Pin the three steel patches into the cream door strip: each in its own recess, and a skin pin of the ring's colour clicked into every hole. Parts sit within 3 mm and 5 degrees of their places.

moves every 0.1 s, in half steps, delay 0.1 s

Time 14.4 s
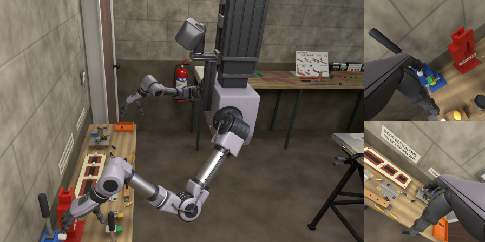C528 R436695637500600500401500489096t515488623i526605624m505606625r484606622l460602603e527675679 L424697429500600500599500511096t515512623i526395624m505394625r484394622l460398603e512694449

hold
R500496500 L500496500
R500484500e500484500 L500484500e500484500
R500468500e500468500 L500468500e500466500
R500454500e501454502 L499454498e500456500
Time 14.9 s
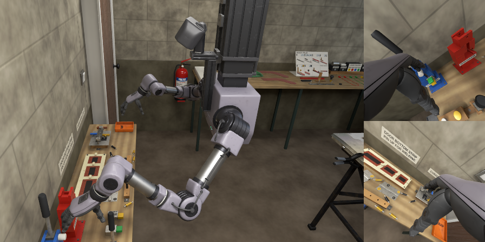C528 R436693637500600500401500489096t515488623i526605624m505606625r484606622l460602603e527674680 L424695429500600500599500511096t515512623i526395624m505394625r484394622l460398603e512693449

R500448500e498444507 L500448500e496454499
R500452500e499450504 L500450500e496456499
R500460500e500460500 L500460500e500460500
R500462500e500462500 L502464499e500462500
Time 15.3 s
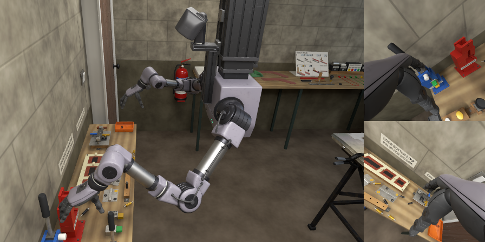C528 R436681637500600500401500489096t515488623i526605624m505606625r484606622l460602603e527663680 L424683429500600500599500511096t515512623i526395624m505394625r484394622l460398603e511683448

R500462500e500462500 L500464500e500462500
R500462500e500460500 L498460501e500460500
R500462500e502462499 L500462500e500460500
R500466500e501466496 L500466500e504462501
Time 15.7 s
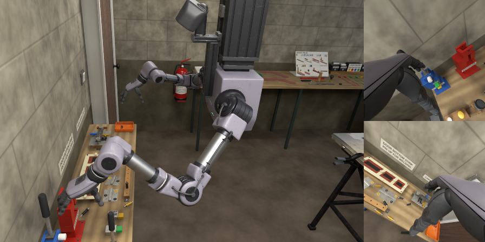C528 R436673636500600500401500489096t515488623i526605624m505606625r484606622l460602603e527655680 L424675429500600500599500511096t515512623i526395624m505394625r484394622l460398603e511675448

R500478500e504480493 L500480500e507470502
L500494500
hold
hold
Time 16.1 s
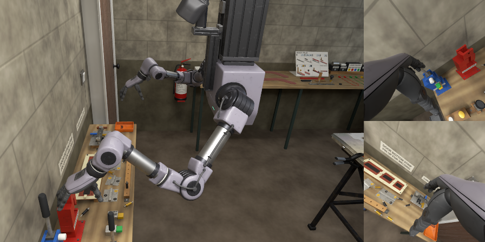C528 R436669636500600500401500489096t515488623i526605624m505606625r484606622l460602603e527650679 L424671429500600500599500511096t515512623i526395624m505394625r484394622l460398603e512669449

hold
hold
L519504501500516500500
L538512505500532500500
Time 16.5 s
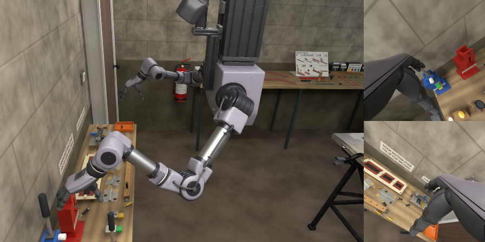C528 R436669637500600500401500489096t515488623i526605624m505606625r484606622l460602603e527650679 L424671429500600500600500509096t515512623i526395624m505394625r484394622l460398603e512669449

L553518505500544500500
L559520505500552500500
L564520506500556500500
L566522508502556499500
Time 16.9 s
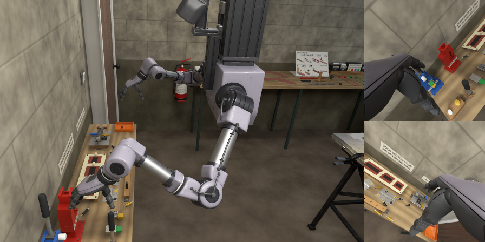C528 R436669636500600500401500489096t515488623i526605624m505606625r484606622l460602603e527650679 L436675430500600499597500475096t515512623i526395624m505394625r484394622l460398603e527667436

L564522506502554499500
L562520507502554499500
L553516507502548499500
L543514505502536499500
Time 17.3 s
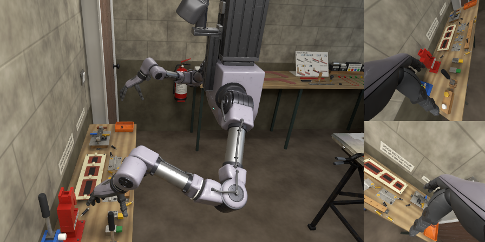C528 R436669636500600500401500489096t515488623i526605624m505606625r484606622l460602603e527650679 L448679431500600499582500442096t515512623i526395624m505394625r484394622l460398603e543656422

L523508502502520499500
hold
hold
L500500500
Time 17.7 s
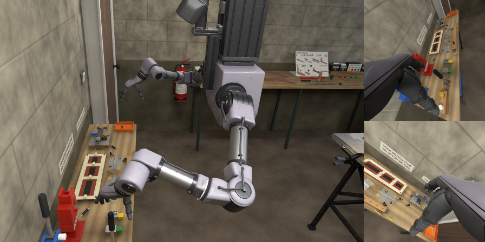C528 R436669637500600500401500489096t515488623i526605624m505606625r484606622l460602603e527650679 L454681432500600500570500429096t515512623i526395624m505394625r484394622l460398603e548651419

B500500496
B500500488
B500500479
B500499471
B500499464
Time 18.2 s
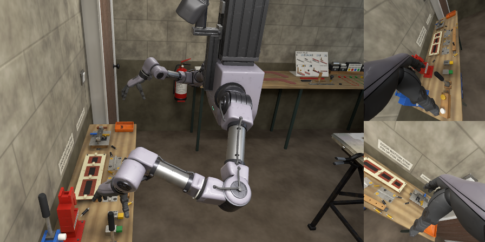C528 R439669641500600500400500493096t515488623i526605624m505606625r484606622l460602603e531650680 L450681436500600500568500427096t515512623i526395624m505394625r484394622l460398603e543651419

B500499456
B500499450
B501499443
B501498436
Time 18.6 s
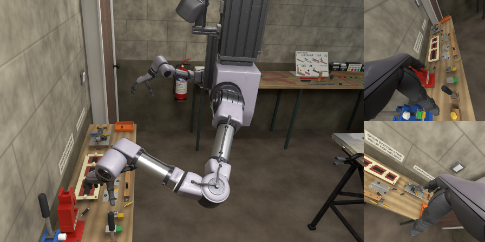C528 R452669656500600500400500505096t515488623i526605624m505606625r484606622l460602603e548650683 L436681451500600500558500418096t515512623i526395624m505394625r484394622l460398603e526651423

B500498433
B500498427
B500499424
B500499422
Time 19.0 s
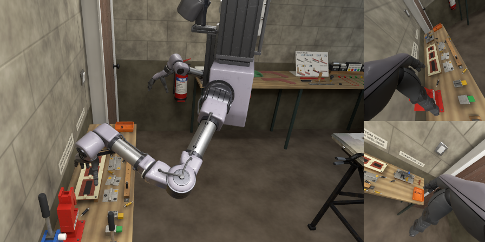C528 R476669677500600500403500526096t515488623i526605624m505606625r484606622l460602603e576650684 L418681480500600500540500408096t515512623i526395624m505394625r484394622l460398603e500651434

B500498420
B501498420
B501498419
B500498418
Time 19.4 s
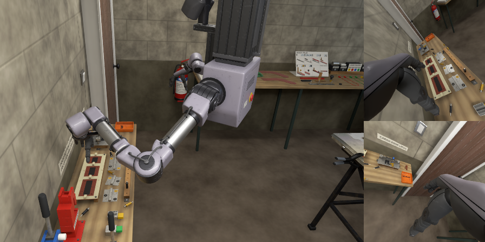C528 R508669694500600500413500549096t515488623i526605624m505606625r484606622l460602603e607650677 L405681517500600500516500401096t515512623i526395624m505394625r484394622l460398603e474651452

B500498420
B500499423
B500499428
B500498430
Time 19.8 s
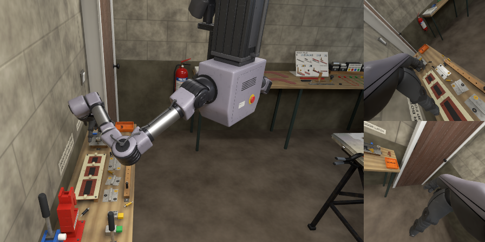C528 R544669703500600500427500568096t515488623i526605624m505606625r484606622l460602603e636650662 L401681556500600500492500400096t515512623i526395624m505394625r484394622l460398603e452651477

B501498435
B501499441
B500499446
B500499454
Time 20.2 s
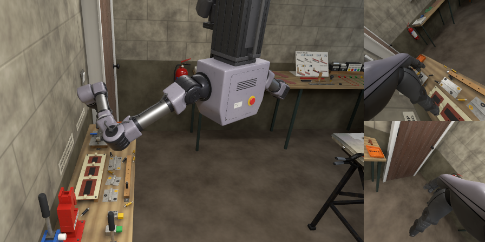C528 R572669704500600500440500580096t515488623i526605624m505606625r484606622l460602603e657650645 L405681585500600500474500403096t515512623i526395624m505394625r484394622l460398603e439651500

B500499463
B500499469
B500500477
B500500485
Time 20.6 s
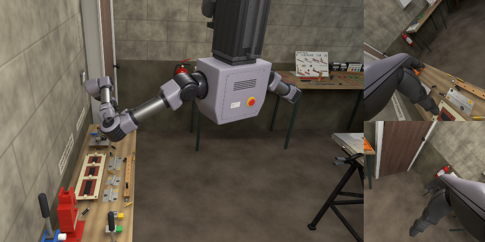C528 R593669701500600500452500588096t515488623i526605624m505606625r484606622l460602603e668650633 L411681607500600500461500408096t515512623i526395624m505394625r484394622l460398603e434651516

hold
hold
hold
hold
